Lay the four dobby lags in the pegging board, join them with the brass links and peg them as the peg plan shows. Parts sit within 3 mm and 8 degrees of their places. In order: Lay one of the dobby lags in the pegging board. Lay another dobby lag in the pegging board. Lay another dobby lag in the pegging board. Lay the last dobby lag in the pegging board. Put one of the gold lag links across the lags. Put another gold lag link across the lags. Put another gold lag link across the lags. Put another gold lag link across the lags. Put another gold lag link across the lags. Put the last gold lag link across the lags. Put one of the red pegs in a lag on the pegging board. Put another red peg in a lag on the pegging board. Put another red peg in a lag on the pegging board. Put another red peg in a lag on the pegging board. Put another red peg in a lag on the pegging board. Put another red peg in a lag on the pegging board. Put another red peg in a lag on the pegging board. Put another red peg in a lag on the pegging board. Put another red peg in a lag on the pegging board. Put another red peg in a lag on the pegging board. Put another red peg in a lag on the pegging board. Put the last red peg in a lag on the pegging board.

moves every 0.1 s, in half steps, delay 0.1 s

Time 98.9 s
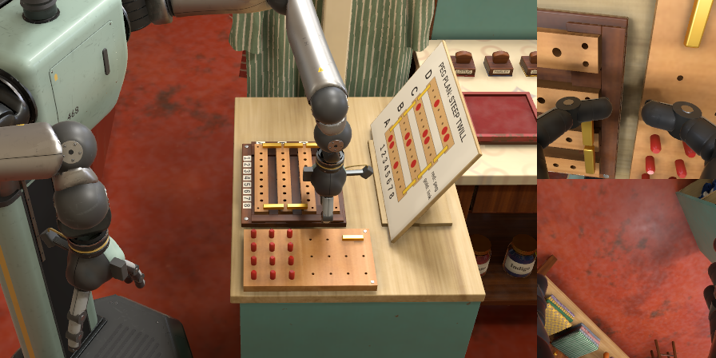C542 R434754455500600500544500590126t500425645i523574647m500574647r477574647e361676451 L537813567499600507502507400020t500520629i523398630m500482631r477400632e509710623

L565506454500500497500r500496497
L544518470r500498498
L522524485r500496496
L510518495r500498498
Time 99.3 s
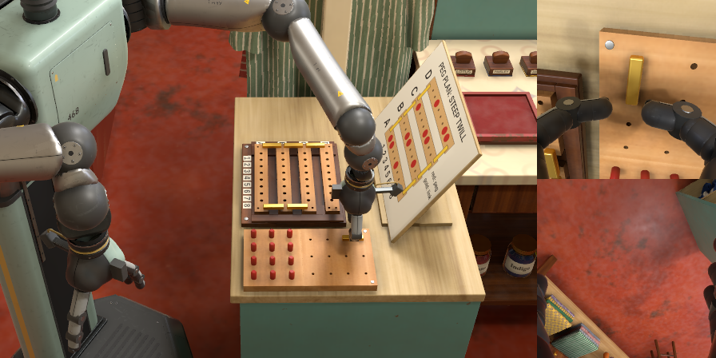C542 R434754455500600500544500590126t500425645i523574647m500574647r477574647e360676451 L547817560499600507502507400020t500520629i523398629m500482631r477399631e507714610

hold
hold
hold
L497508503
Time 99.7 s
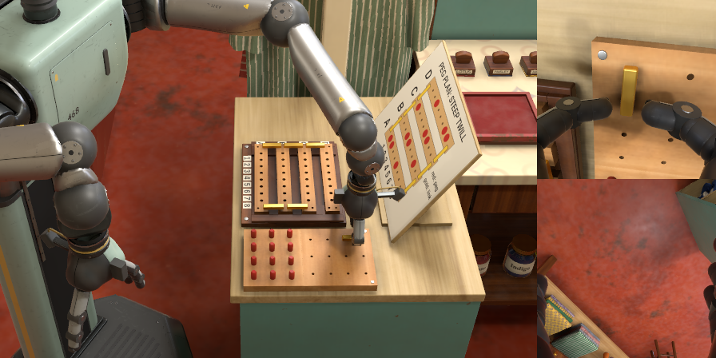C542 R434754455500600500544500590126t500425645i523574647m500574647r477574647e360676451 L548818559500600507502507400020t500520629i523398629m500482631r477397629e507715609

L497516503t500498500m500502499
L499520504t500495500m500506499
L499518504
L497510503t500496500m500505500
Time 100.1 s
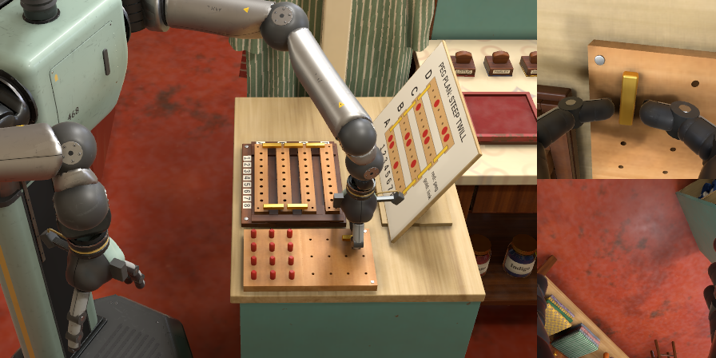C542 R434754455500600500544500590126t500425645i523574647m500574647r477574647e360676451 L548822560500600507502507400013t500517629i523398629m500486630r477397629e507718608

Lt500497500m500505500
Lt500497500m500505500
Lt500496500m500505500
Lt500496500m500499500
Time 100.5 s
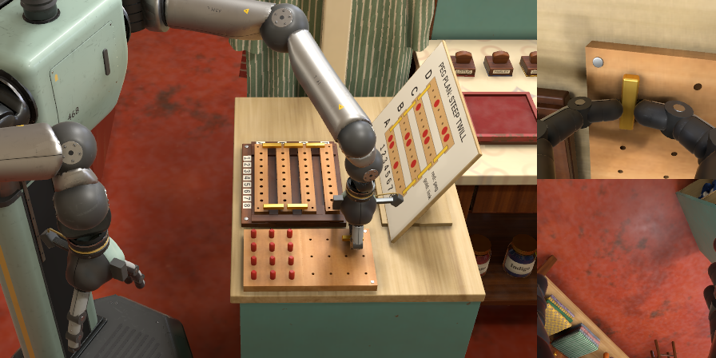C542 R434754455500600500544500590126t500425645i523574647m500574647r477574647e360676451 L548822560500600507502507400006t500514629i523398629m500490631r477397629e507718608

Lt500499499i500501501m500503498r500501501
Lt500499498i500504504m500504497r500506505
L499498504i500506505m500505497
L499486504t500498499i500506505m500506498r500506505
L497470503i500506505r500506505
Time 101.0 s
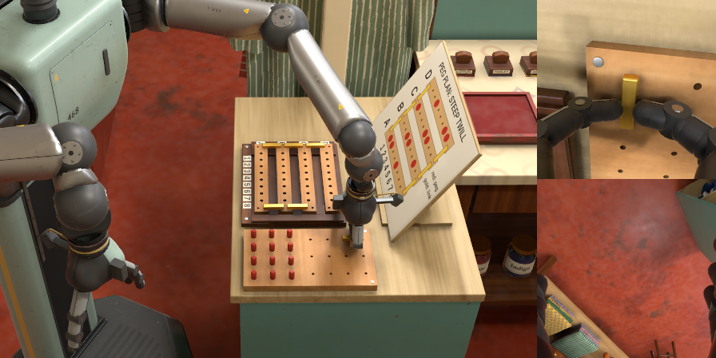C542 R434754455500600500544500590126t500425645i523574647m500574647r477574647e360676451 L548822560500600507502507400006t500514629i523402633m500490630r477402633e507717609

L493452507i500506505r500506505
L485448522i500506504r500507505
L462466552t500497498i500502501r500503502e512466566
L440486581e513472597
